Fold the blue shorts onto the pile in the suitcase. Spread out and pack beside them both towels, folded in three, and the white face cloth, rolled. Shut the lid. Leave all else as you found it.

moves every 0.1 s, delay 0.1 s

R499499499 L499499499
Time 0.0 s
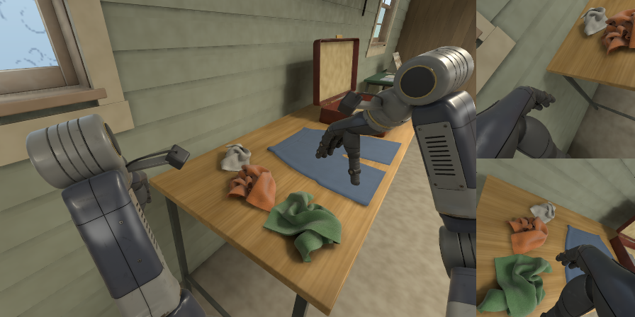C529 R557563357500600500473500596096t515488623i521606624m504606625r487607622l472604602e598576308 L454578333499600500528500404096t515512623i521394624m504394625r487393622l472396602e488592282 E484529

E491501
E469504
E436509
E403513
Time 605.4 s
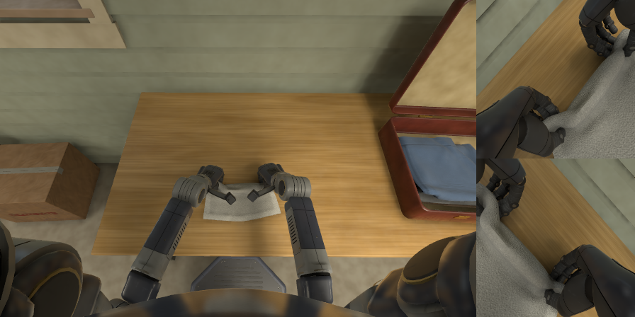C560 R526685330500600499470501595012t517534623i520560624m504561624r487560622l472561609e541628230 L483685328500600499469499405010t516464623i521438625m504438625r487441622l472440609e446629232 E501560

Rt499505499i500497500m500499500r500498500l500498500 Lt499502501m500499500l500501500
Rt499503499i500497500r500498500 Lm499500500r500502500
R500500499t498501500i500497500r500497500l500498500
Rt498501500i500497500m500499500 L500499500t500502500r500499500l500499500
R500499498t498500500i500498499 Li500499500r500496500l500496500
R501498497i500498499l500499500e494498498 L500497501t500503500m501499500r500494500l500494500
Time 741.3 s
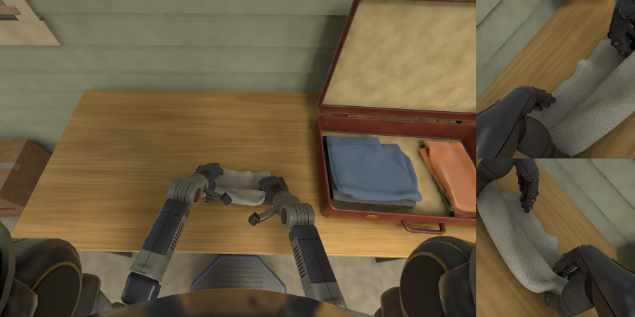C560 R526685321500599511471489595026t515527624i521568625m504568625r488568622l472569609e546624215 L481685329500600501467501405096t515511623i521396624m504396625r487395622l472397603e448629231 E501560

R501500502498500500500t500489500i500506500m500507500r500507500l500507500
R501500501497500500500m500504500r500504500l500504500
R501500501497500500500t500488500i500507500m500507500r500507500l500507500
R502500501497500500500i500504500m500504500r500504500
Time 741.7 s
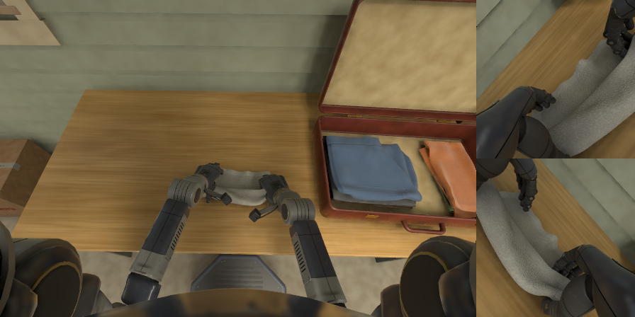C560 R527685321500600508471492595041t515517624i521574625m504574625r488575622l472576609e546625217 L481685329500600501467501405096t515511623i521396624m504396625r487395622l472397603e448629230 E501560

R502500502498500500500t500490499i500508500m500508500r500508500l501508500
R501500502498500500500t500499500i500505500m500505500r500505500l500505500
R501500501t500497500i500511500m500511500r500509500l501506500
R502500501499500500500t500499501m500509500r500505500l500505500
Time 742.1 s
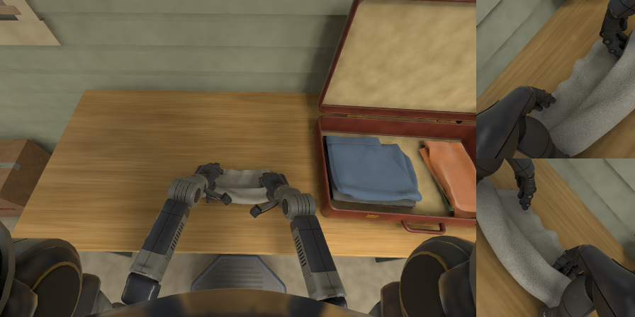C560 R527685322500600504471496596059t515507624i521581625m504581625r488582622l472585609e547626220 L481685329500600501467501405096t515511623i521396624m504396625r487395622l472397603e448629230 E501560

R502500501t500494501i500513500m500514500r500509500l501505499
R502500501t500497500i500507500m500508500r500503500l500503499
Rt500492500i500512499m500512500r500508499l500508497
R501500500499500500500i500509499m500509500
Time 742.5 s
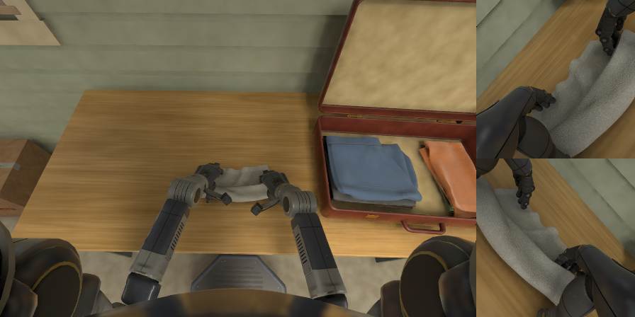C560 R528685323500600503471497596076t515503625i521594625m504595625r487591622l473591609e547626221 L481685329500600501467501405096t515511623i521396624m504396625r487395622l472397603e448629230 E501560

R501499500t500492500i500508499m500511499r500508500l500507497
R502499500t500494500i500501500m500508499r500507500l500505498
R502500501t500495500i500500501m500507499r500506500l499504498
Rt500495499i500501500m500503500r500505500l499504498
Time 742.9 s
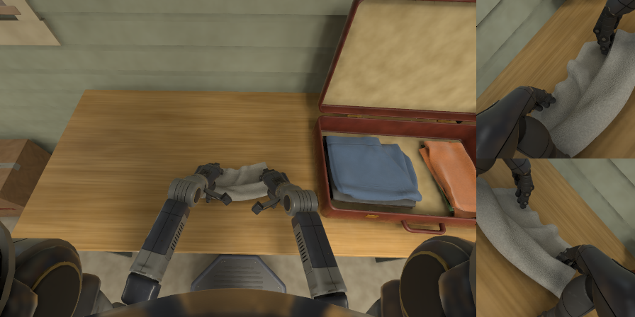C560 R529685323500600502471498596096t515494625i521604624m504607624r487600622l473599605e547627221 L481685329500600501467501405096t515511623i521396624m504396625r487395622l472397603e448629230 E501560

Ri500501500m500497501
R501499500m500495501r500502500
hold
Rm500497501
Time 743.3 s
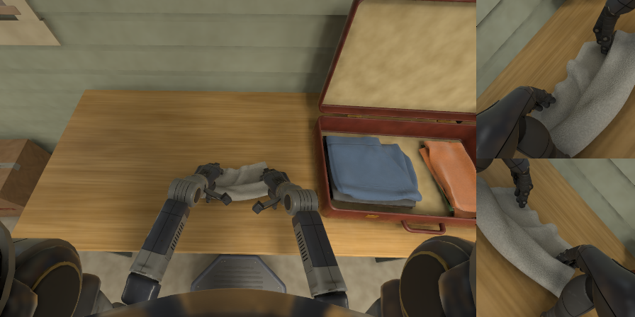C560 R529685324500600502471498596096t515489624i521604625m504607625r487605622l472603603e548627222 L481685329500600501467501405096t515511623i521396624m504396625r487395622l472397603e448629230 E501560

R500500499499500500500
hold
R500500498500500500500m500498500
hold
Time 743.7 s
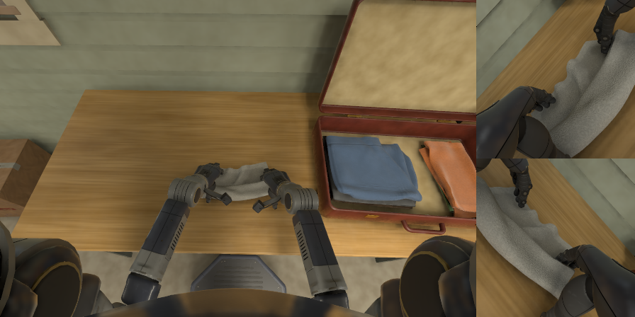C560 R529685324500600502471498596096t515489623i521604625m504605625r487605622l472603603e548627222 L481685329500600501467501405096t515511623i521396624m504396625r487395622l472397603e448629230 E501560

hold
hold
R499499499 L501499499
R499499499501500500500t500501500 L501498499501500501500
R499499499 L500498499502500500500
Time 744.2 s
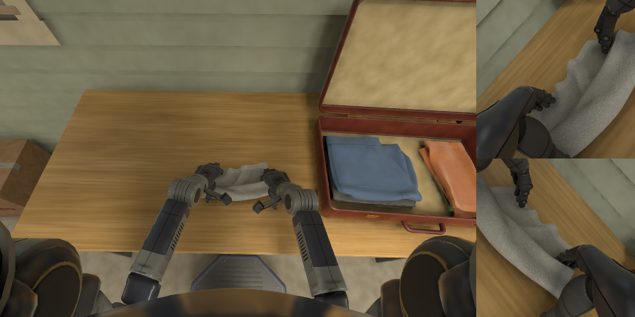C560 R529685324500600502471498596096t515489623i521604625m504604625r487605622l472603603e548627222 L481685329500600501467501405096t515511623i521396624m504396625r487395622l472397603e448629230 E501560

R499499499501500500500i500499500m500499500r500499500 L500498498502500500500
R498498499501500500500m499500500 L500498498502500500500
R498498499501500500500m499500500 L500498498502500500500t500499501m500501500
R498499499502500500500m500501500 L500498497502500500500
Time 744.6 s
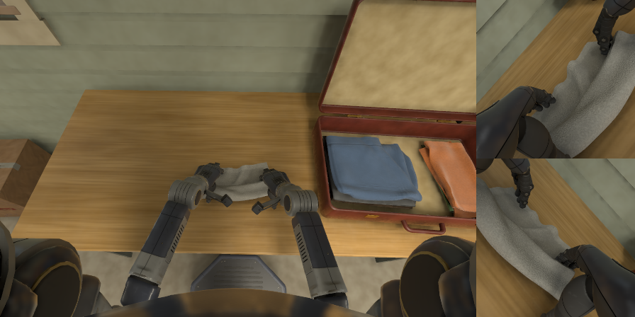C560 R528685324500600504471496596096t515490624i521603625m504603625r487604622l472603603e547626221 L481684329500600504467504406096t515511623i521396624m504395625r487395622l472397603e448628229 E501560

R498499498t500501501i500499501m501499500r500499500l501499500 L500498496502500500500i500501501r500501500
R498499498502500500500 L500499496503500500500m500501500
R498499499t500504501i500496501m500496500r500496500l500498501 L501499496t500495501i500505501m500504500r500503500l500501501
R498499498501500500500t500506502m500499500l500498501 L501500495502500500500t500497501i500503501m500500499r500506500l500504502
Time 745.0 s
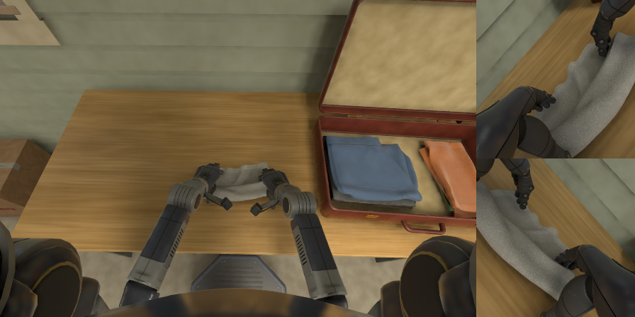C560 R527684324500600506471494596096t515490624i521603625m504603625r487603622l472602603e547626220 L481684328500600508467507406096t515510623i521396625m504396625r487396622l472397603e447628226 E501560

R498499498501500500500t500503500m500497500l500501500 L502500495t501493502i500503501m500501500r500506500l500505503
R498500498502500500500t500503500i500497500m500495500r500496500l500497502 L502500493501500500500t501497500i500504499m500505500
R498500498r500495500l500495503 L503500492501500500500t500494500i500508500m500510501r500504500l500505502
R498500497501500500500t500503500i500497500m500495500r500495500l500493503 L503500492502500500500t500494499i500508499m500511500r500504500l500503501
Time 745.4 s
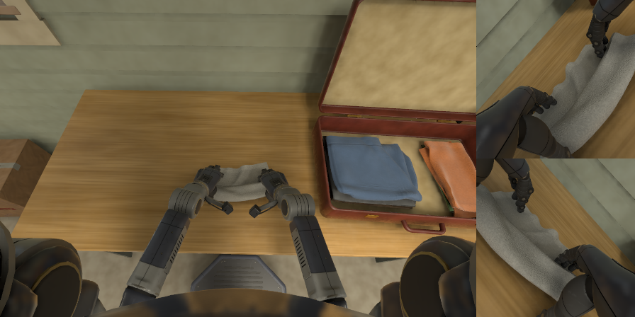C560 R526684323500600508471492595088t515496625i521598626m504599625r487599622l472601604e547626219 L482684326500600510467509406087t515503626i521402626m504399625r487402622l472402606e447627224 E501560

R497500497501500500500t500503500i500494500m500495500r500495500l500497502 L503500492t500492499r500508500l500505502
R498500497501500500500t500503500i500497500m500495500r500495500l500499501 L502500493t500497500i500503500m500505500r500504500l500505502
R499500496501500500500t500507499i500495499m500495500r500495500l501493502 L500500494t500496500i500504500m500505500r500507500l500508502
R499500496t500509499i500493499m500495500r500495500l501496502 L500500494t500496500i500504500m500505500r500504500
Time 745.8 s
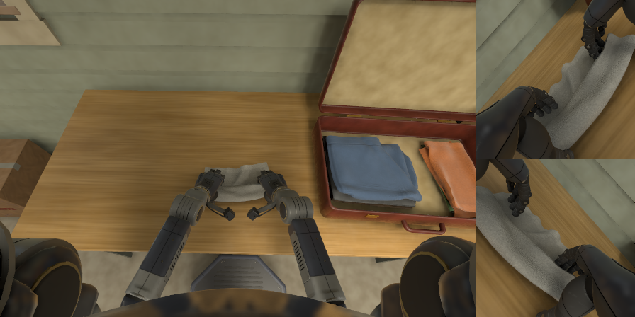C560 R526684322500600510471491595077t515500625i521592626m504591625r488591622l472594607e546625217 L483684323500599511467511406070t515496625i521410626m504411625r487409622l472410609e447626220 E501560

R499500496501500500500t500510500m500495500r500495500l500495501 L500500495t500493500i500504500m500505500r500504500l500505500
R499499495t500505500i500495500m500495500r500495500l500494501 L500500495t500497500i500504500m500505500r500505500l500503500
R499500495t500505500i500494500m500495500r500495500l500494500 L500500495t500497500i500504500m500505500l500504500
R500500495501500500500t500504500i500494500m500495500r500495500l500495500 L500500496t500497500i500504500m500505500r500505500l500504500
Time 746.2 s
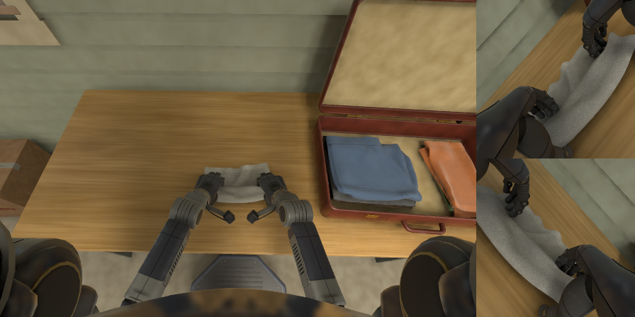C560 R525685321500599510471490595061t515510624i521585625m504586625r488586622l473587609e546624215 L483684321500599511467511406059t515490625i521415626m504417625r487415622l472416609e447625219 E501560

R500500495t500504500i500495500m500495500r500495500l500496500 L500500496501500500500t500493500i500505500m500505500r500505500l500504500
R500500496501500500500t500504500i500495500m500495500r500495500l500495500 L499500496t500496500i500505500m500505500r500505500l500504500
R500500496t500504500i500495500m500495500r500495500l500495500 L499500496t500496500i500505500m500505500r500505500l500504500
R500500496501500500500t500504500i500495500m500495500r500495500l500495500 L500500497501500500500t500496500i500505500m500504500r500505500
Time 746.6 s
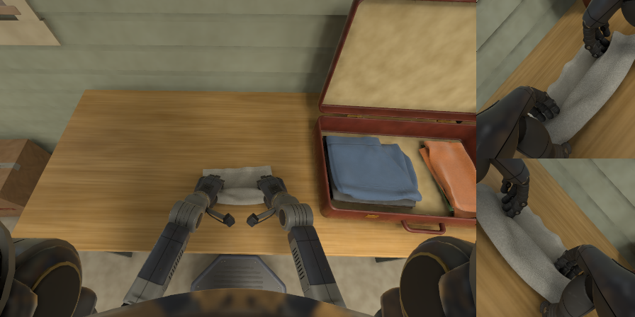C560 R525685319500599512471489595050t515514624i521578625m504580625r488580622l473580609e545623214 L483684319500599512467511406048t515485625i521421626m504423625r487421622l472421609e447624217 E501560

R500500497t500504500i500496500m500495500r500495500l500495500 L500500497t500496500i500506500m500504500r500506500l500504500
R500500497501500500500t500504500i500496500m500495500r500495500 L499500497501500500500t500495500i500506500m500503500
R500500497501500500500t500504500i500496500m500495500r500495500l500496500 L499500497t500495500i500506500m500504500r500504500l500504500
R500500497501500500500t500504500i500496500l500498500 L499500496501500500500t500495500
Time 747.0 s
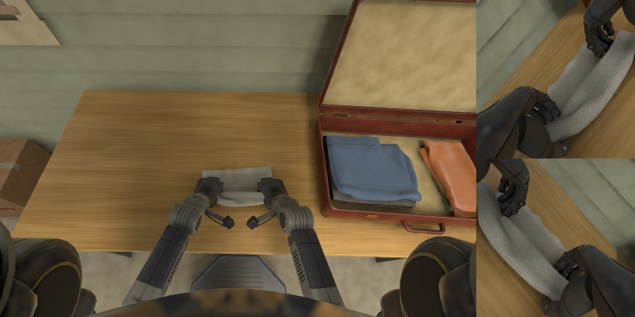C560 R525685318500599513471488595039t515519624i521573625m504573625r488573622l473574609e545622212 L482684319500599513467513406038t515481625i521427626m504428625r487428622l472426609e447624216 E501560

R500500497501500500500t500504500i500496500m500496500r500497500l500497500 Lt500496499i500503499r500506500l500506500
R500500497501500500500t500504500r500498500 L499500498t500490498i500506499m500503499r500507500l500507500
R500500498501500500500i500499500m500499500r500494500l500495500 L499500498501500500500t501486496i500509498m500505498
R500500498t501508498i500496499m500498499r500494500l500494500 Lt501488497m500504499
